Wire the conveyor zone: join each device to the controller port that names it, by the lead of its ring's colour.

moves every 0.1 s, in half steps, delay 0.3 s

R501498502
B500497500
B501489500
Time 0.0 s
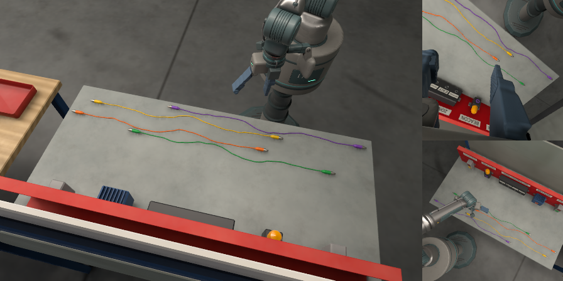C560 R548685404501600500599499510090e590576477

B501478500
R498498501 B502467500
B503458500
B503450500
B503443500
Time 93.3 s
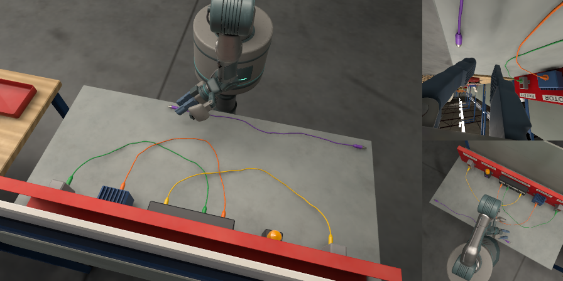C560 R469743430423563491495481402034e515612407

R489518532500512500500
R495508517
hold
R501498502
hold
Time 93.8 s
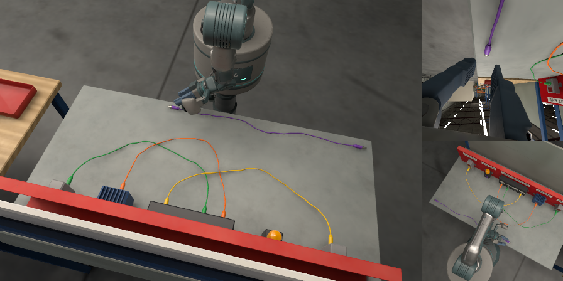C560 R467748443423563505478481404034e510619405

R499502502500500500487
R486516504
R473532509
R472542511
R481544507
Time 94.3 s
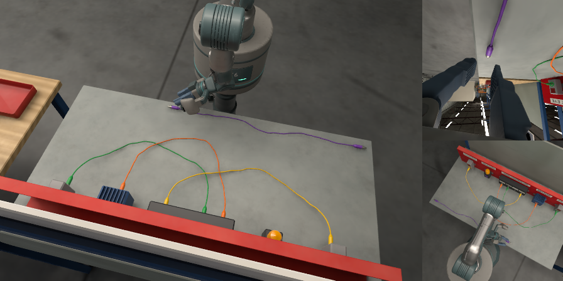C560 R466749443423564505477481405026e509620405

R493534504
R499522502
R502512501
R503506503
R502504501
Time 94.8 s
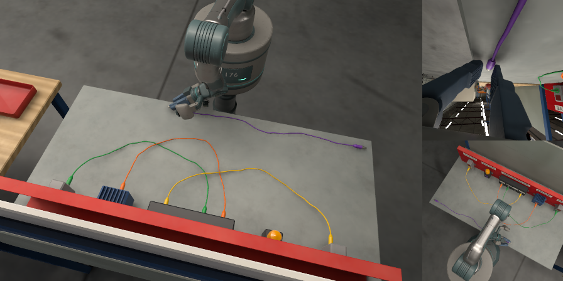C560 R460760445423563506477481405021e500632404

hold
R502504501
hold
R502504501498500499480
R502502501
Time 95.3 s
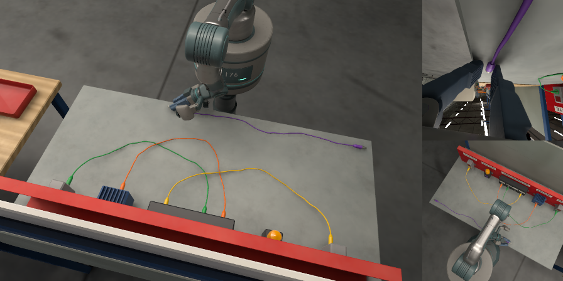C560 R460761445423563506477482404020e500634404

R502500501498500499500
hold
hold
hold
hold
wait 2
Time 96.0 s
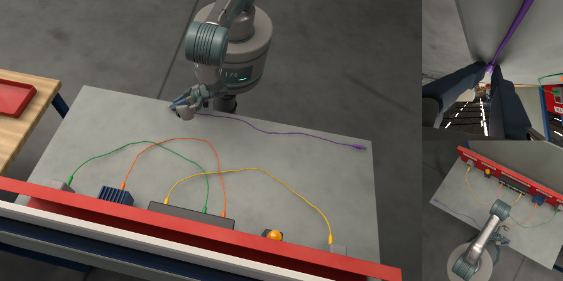C560 R461761445423564506477482404013e499634404

R501478490500494500500
R498456477500488500500
R499438458499482502500
R499434439499474502500
R497448416499468502500
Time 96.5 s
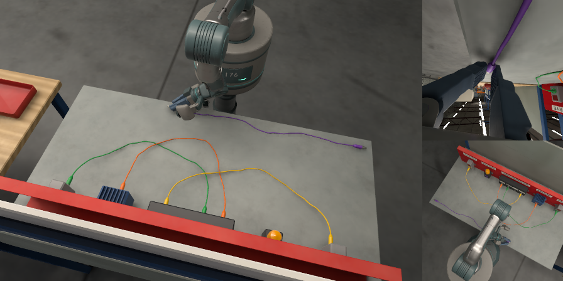C560 R460758443423564504480482404013e500632404

R495464401500466500500
R496476391498466499500
R498482389498464499500
R498486389498464501500
R498486391498464501500
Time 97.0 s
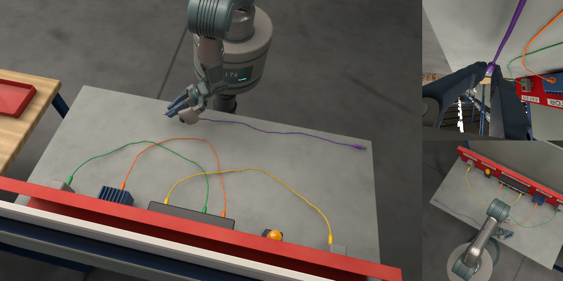C560 R459746421424563484506482402013e502614409

R498484391498464499500
R500484392500464500500
R506484393500462500500
R513486398498462499500
R517486405499462498500
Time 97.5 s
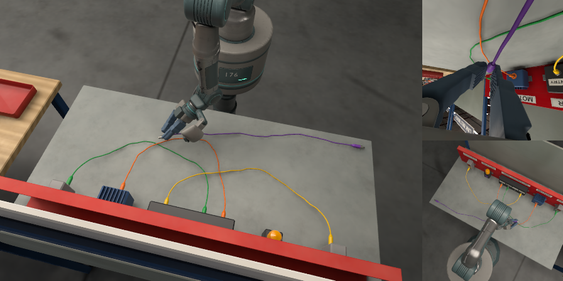C560 R458742391433563460537482409013e500607413

R521488412499460498500
R528488423498460499500
R536490433500462500500
R546492442500462500500
R553494453498462499500
